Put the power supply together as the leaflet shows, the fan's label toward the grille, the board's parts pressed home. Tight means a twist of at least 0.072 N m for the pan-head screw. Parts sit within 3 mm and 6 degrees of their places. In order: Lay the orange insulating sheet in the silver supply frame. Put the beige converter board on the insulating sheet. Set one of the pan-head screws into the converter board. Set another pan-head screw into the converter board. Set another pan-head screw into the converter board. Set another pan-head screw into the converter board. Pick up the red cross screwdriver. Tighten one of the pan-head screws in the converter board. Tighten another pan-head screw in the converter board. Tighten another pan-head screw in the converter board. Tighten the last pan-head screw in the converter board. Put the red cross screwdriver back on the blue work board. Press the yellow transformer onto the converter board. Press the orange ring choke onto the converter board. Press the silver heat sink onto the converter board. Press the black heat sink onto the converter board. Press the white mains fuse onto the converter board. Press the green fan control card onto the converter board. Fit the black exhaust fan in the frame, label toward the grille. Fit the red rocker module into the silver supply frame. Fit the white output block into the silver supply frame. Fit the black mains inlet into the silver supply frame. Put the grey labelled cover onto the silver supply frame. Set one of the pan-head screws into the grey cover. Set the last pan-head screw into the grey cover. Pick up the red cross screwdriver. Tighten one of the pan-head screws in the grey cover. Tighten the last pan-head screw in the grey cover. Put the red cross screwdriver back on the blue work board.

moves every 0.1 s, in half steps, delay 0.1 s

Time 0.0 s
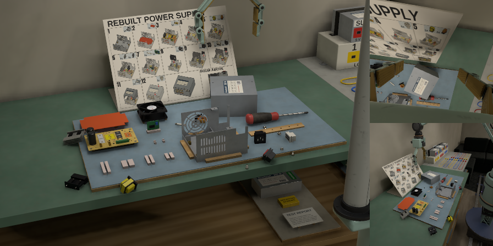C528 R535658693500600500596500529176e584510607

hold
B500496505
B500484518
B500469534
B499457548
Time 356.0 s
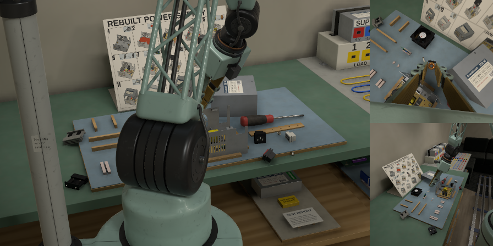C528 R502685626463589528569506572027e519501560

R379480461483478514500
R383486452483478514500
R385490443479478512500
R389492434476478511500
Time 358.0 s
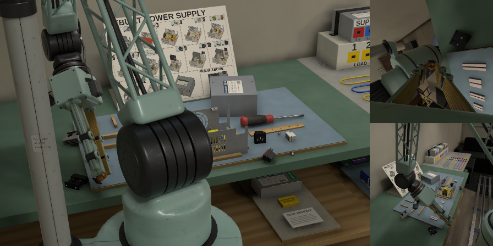C528 R449685542540570441522556580027e433513564

R530506513514458455500
R523508528520456459500
R509506543528456461500
R494508554533454465500
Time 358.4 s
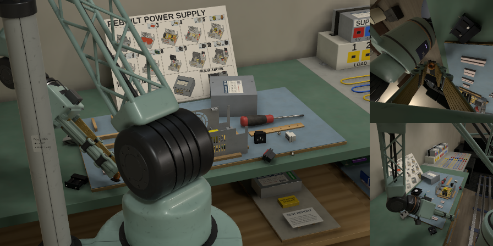C528 R454686548574559467511537592027e410521557

R478508563536452470500
R462510567539452476500
R445510566540452482500
R441512559537458488500
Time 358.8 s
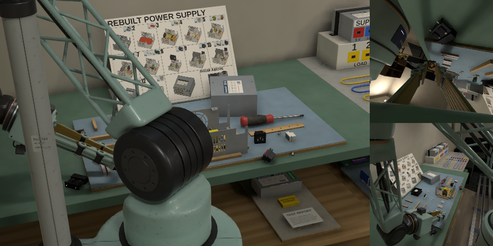C528 R446688562588547509484511598027e387532545

R459516537525472495500
R480518518511484499500
R494510506503492501500
R498504501501498502500
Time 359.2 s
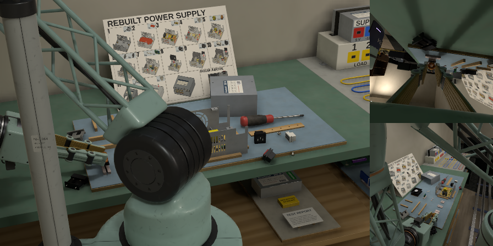C528 R440691568587542526471500596027e378538539

R500500500
hold
hold
hold
hold
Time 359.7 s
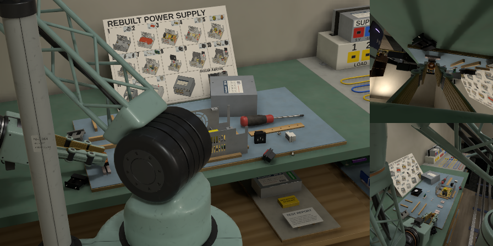C528 R440691568587543526471500596027e379537539

hold
R500508500
R502514499501500497500
R502512499
R500508500
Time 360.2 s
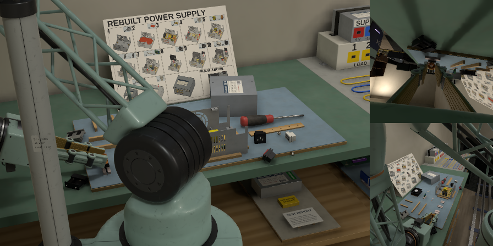C528 R441692568587541526471500596027e376540540

hold
hold
hold
R500502500
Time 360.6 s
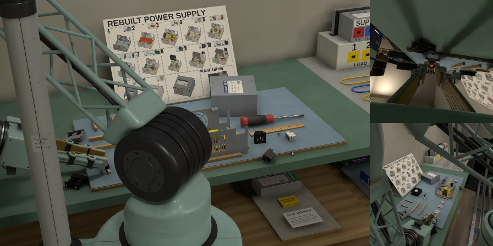C528 R441693568587541526471500596027e376540540

R500504500502500499510
R500504500501500497509
hold
hold
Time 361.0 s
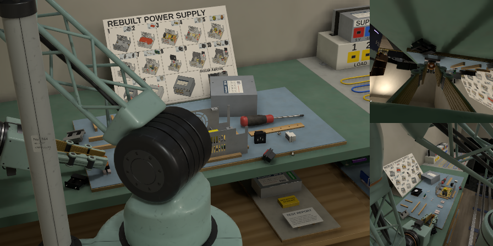C528 R441693568588540526471500596027e375542540

hold
hold
hold
hold
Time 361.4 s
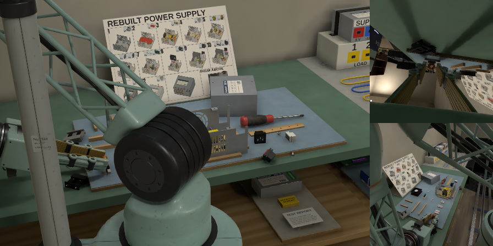C528 R441694568588540526471500596036e375542540

R495496498
R486492496499500503500
R481480495497500511500
R481470495493500520500
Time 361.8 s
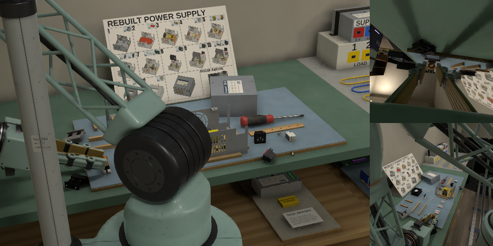C528 R439693567587542526471500596036e378538538

R491468496492500530500
R503472501492500534500
R510472501490502535500
R508472502489502536500
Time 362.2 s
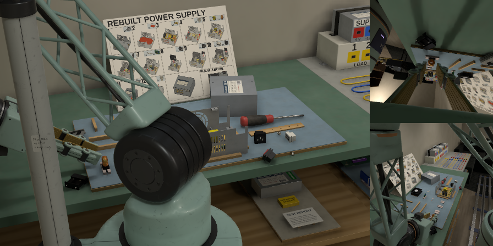C528 R437686567575561524470499596036e398516533

R508470502489500536500
R508472502489500534500
R504484502493500520500
R501496502
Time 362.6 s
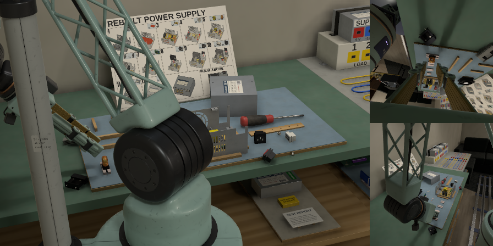C528 R439680567557580518470500596036e421500529

R498500501500502500500
hold
R500500500
hold
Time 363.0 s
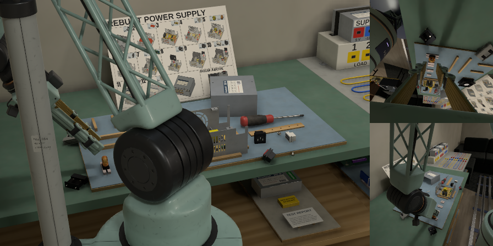C528 R439680567556581517471500596036e422500529

B500499501
R501500502 B501499503
R504500502500502500500 B501498505
B500498506
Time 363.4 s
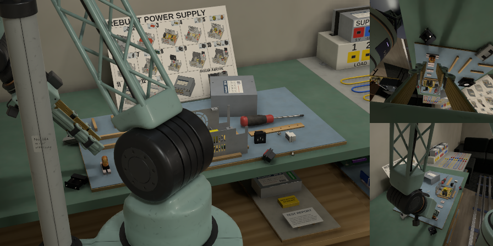C528 R439680567556581517471500596036e422500529

R505498502500502500500 B501497507
R504500507500504500500 B501497509
R507500505 B501496510
R506500506500504500500 B501495511
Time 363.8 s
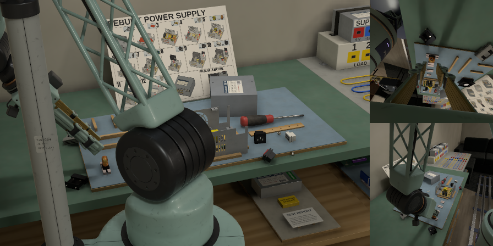C528 R439680567556581517471500596036e422500529

R508500507500506500500 B501495513
R508500507500506500500 B502494514
R507502508500506500500 B502494515
R509500508500506500500 B501493516
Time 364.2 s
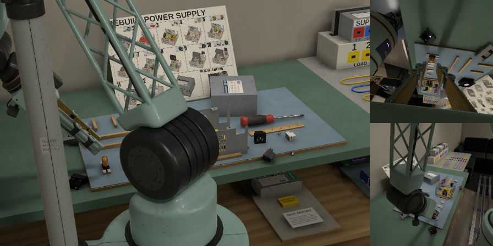C528 R439680567556581517471500596036e423500529

R509500508500506500500 B501493518
R510500510500506500500 B502493519
R509500511500508500500 B502492519
R510500510500508500500 B501492520
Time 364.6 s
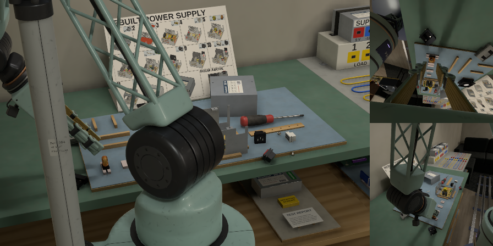C528 R439680567556581517471500596036e425501529

R511500512502508499500 B501491521
R510500513502508499500 B502491522
R512500514500508500500 B501491523
R512500514500510500500 B500490523
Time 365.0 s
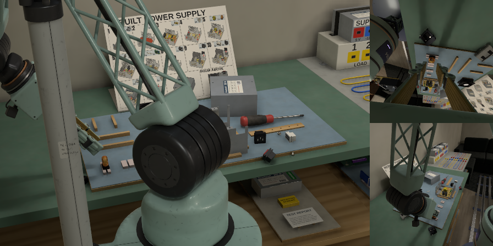C528 R439680567556581517471500596036e426501529

R511500512500510500500 B501490524
R512502516500508500500 B501490524
R511500515500508500500 B501490524
R512500516500510500500 B501490524
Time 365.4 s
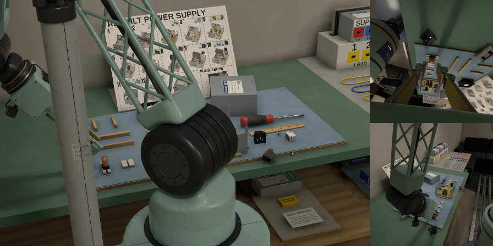C528 R438680567556581517470500595036e428502529

R511500519500510500500 B500490524
R512500516502510499500 B499490524
R512500516502510499500 B500489525
R510500517500508500500 B500489525
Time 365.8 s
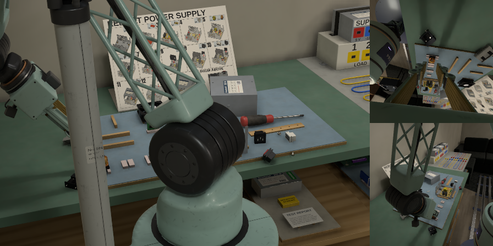C528 R438680566557581517471500596036e429503529

R511500519500508500500 B499490524
R510498517500508500500 B499490523
R509500520500508500500 B499490523
R512500516500510500500 B499491523
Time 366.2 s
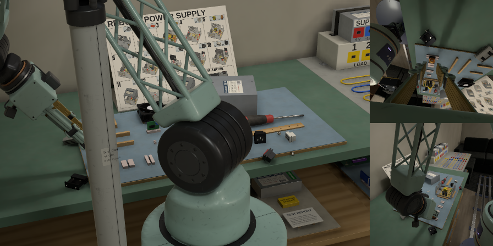C528 R438680567557581517470501595036e431503528

R510502517500508500500 B499491522
R507500517502508499500 B499491521
R509498516503508501500 B499491521
R507500517500506500500 B498492520
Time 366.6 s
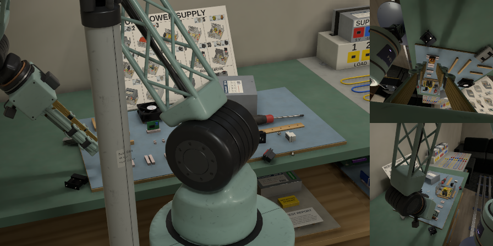C528 R438680566557581517470500596036e433504528

R509500516500506500500 B498493519
R509502516500506500500 B499493518
R506502515500506500500 B499493516
R505500513500506500500 B498494515
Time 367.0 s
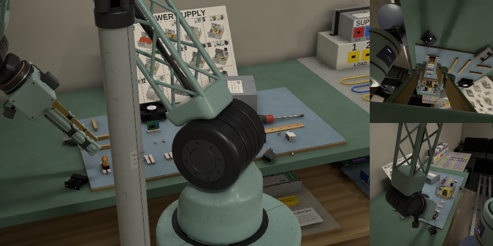C528 R437680566556581518470500595036e434505528

R507500512500506500500 B498495515
R507500512500506500500 B499495514
R504500511502504499500 B499495512
R503500510502504499500 B499496510
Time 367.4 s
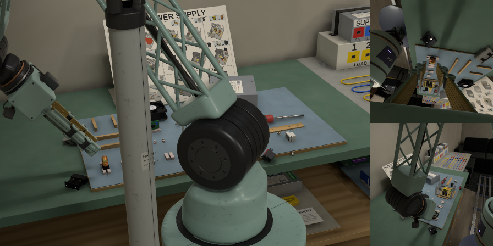C528 R437680566556581517470500595036e435505528

R504500507 B499496509
R505500509500502500500 B499497508
R503498505 B499497506
R500500504500502500500 B499498505
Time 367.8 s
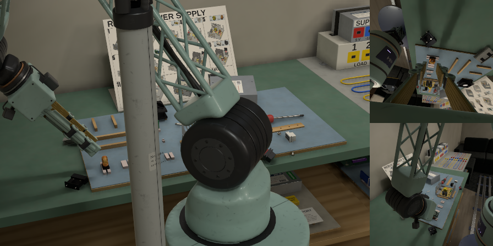C528 R437680566557580518469500595036e435505528

R502500503 B500499504
hold
hold
hold
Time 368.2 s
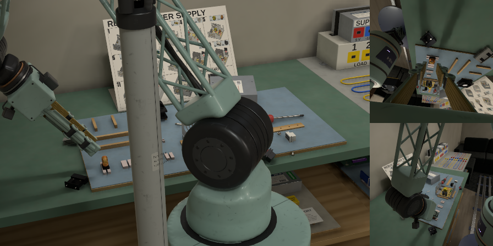C528 R437680566557580518469500595036e435506528

hold
R503502501498500505506
R505504502497500511500
R512506505495502519500
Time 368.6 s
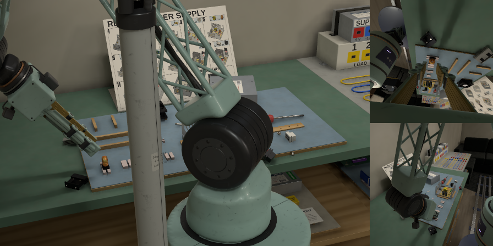C528 R437680566555582518469500595036e438504528

R513510506492502526500
R517510506490502531500
R516512505490502535500
R516512507490502535500
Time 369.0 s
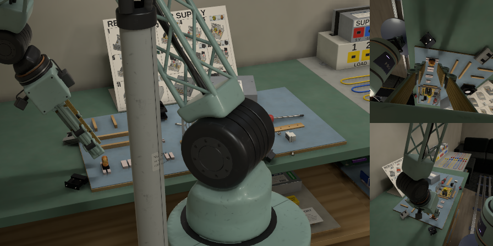C528 R440683567538592512471500596042e452497531

R514510508490502531500
R510506506492500523500
R506502503496500514500
R503502501499500507500
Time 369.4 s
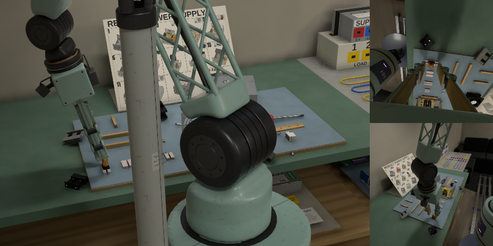C528 R443684568519598505471500596042e463493534

hold
hold
hold
hold
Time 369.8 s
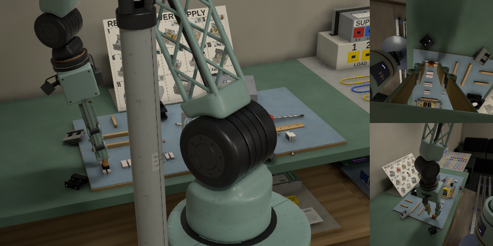C528 R443685569517598506471500596042e464493534

hold
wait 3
R504502500497500506500
R510504501495500515500
R515508503495502519500
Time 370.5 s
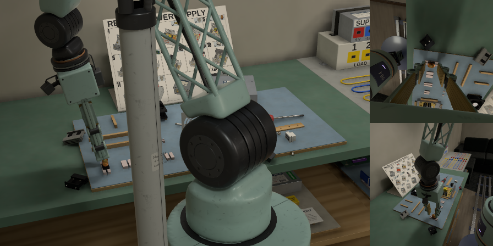C528 R444685568514599504471500596042e467492535

R514512504494502522500
R512520505494500517500
R507528505
R501528502
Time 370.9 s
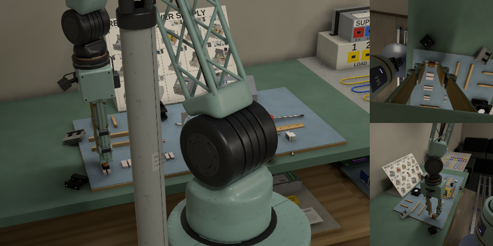C528 R447689569501600500471500596042e471493542

R500514500
hold
hold
R500500500500500500478
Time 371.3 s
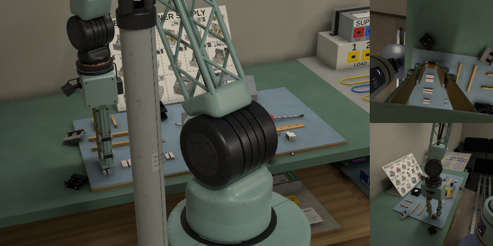C528 R447691569501600500471501596042e470494543

hold
hold
hold
hold
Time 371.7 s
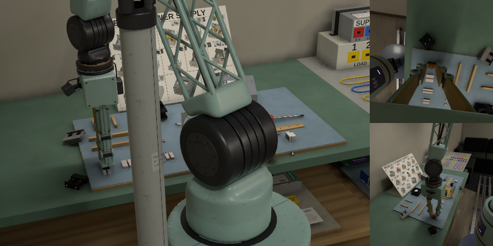C528 R447691569501600500471501596028e470494543

hold
hold
R500500500500500500490
hold
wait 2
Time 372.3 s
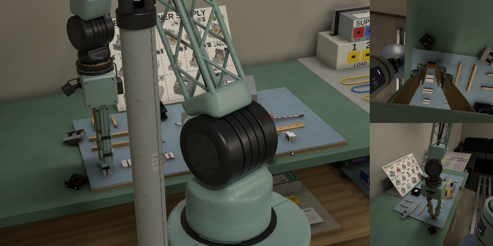C528 R447691569501600500471501596027e470494543

hold
R500494500
R500488500
R505474504500508500500
R513464511501518502500
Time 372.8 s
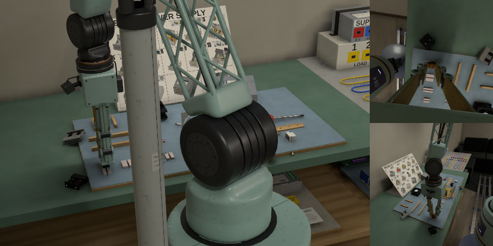C528 R447689570501600500474500596027e472492541

R529466523500536500500
R542476534500554500500
R548480540499562498500
R551478538501562497500
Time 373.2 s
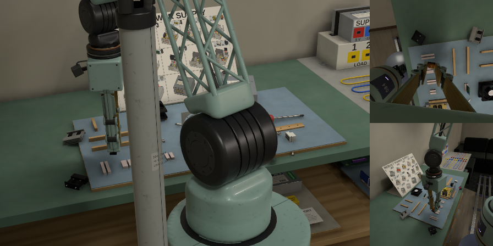C528 R455682576499600499510501600027e482489540

R552480535502562496500
R554478534502562496500
R555478533502562496500
R555480531502562495500
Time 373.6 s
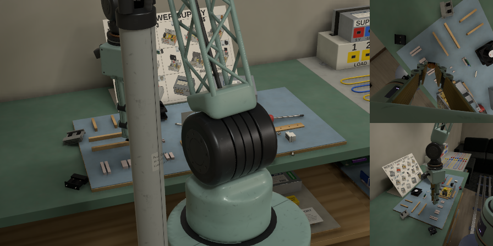C528 R467677584499600499555502584027e492486539

R555480528502562495500
R557480527501562497500
R558482525501562497500
R559484524500562496500
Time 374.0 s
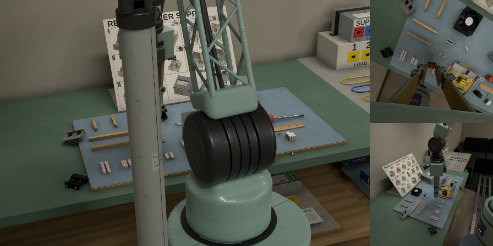C528 R479673590498600499587502549027e501485538

R560486521502562495500
R560488521502562495500
R559490519502562495500
R560492517500562496500
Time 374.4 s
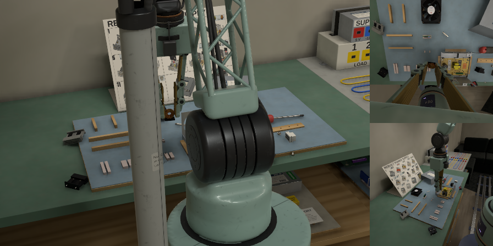C528 R492670595499600499600501504027e508484537

R561494514501562497500
R562498513501562497500
R563502510500562496500
R563508510500562496500
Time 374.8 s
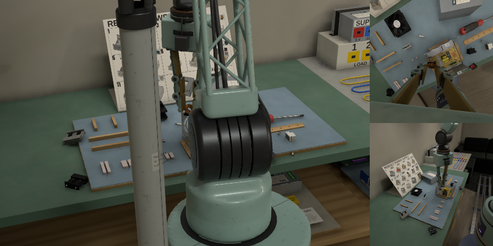C528 R505669598498600499590502457027e515483538

R562514508500562496500
R563520506500562496500
R564528503502562495500
R563538501502562495500
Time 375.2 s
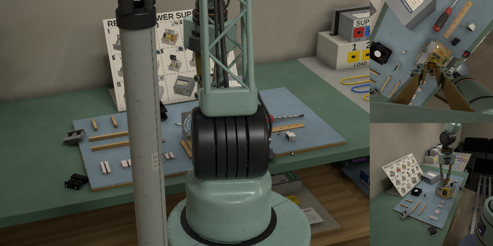C528 R519674599498600500560501420027e521485543

R559554499500560496500
R554564497500552496500
R533556497500530496500
R511538499501510497500
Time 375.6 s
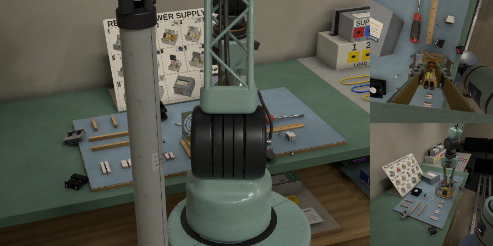C528 R530686599498600500528500404027e528491556

R499518498
hold
hold
hold
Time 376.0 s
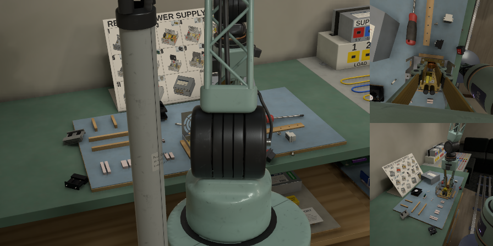C528 R530688599500600500527500404027e527492559

hold
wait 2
R499506503
R499510503
R499510503
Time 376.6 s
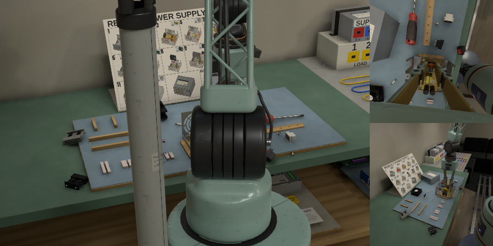C528 R530689599499600500527500404027e527493560

R500506500502498499500
R500504500
hold
hold
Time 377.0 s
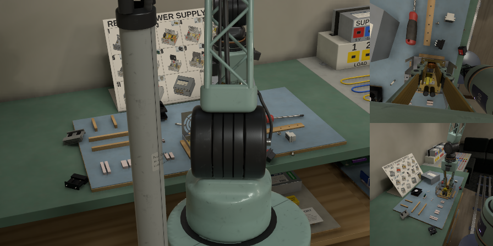C528 R530690599500600501528501404027e527493561

R500506500
R500512500
R500514500
R500520500
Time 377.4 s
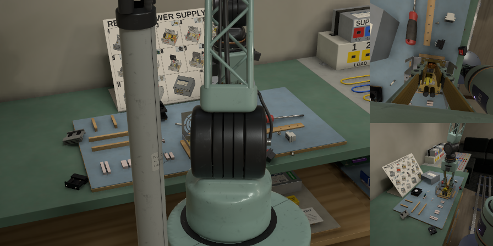C528 R530690599500600501528501404027e527494562

hold
hold
hold
R499524498
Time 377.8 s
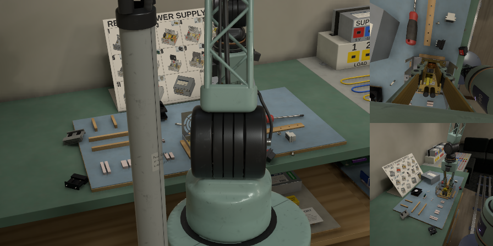C528 R530691599500600501528501404027e527494562

R499528498
hold
R501522497
hold
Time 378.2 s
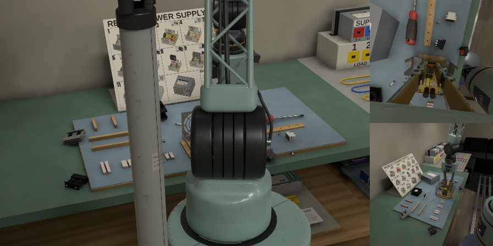C528 R530692599500600502528501404027e527495563

hold
R501508497
R501500497497500499510
R501498497
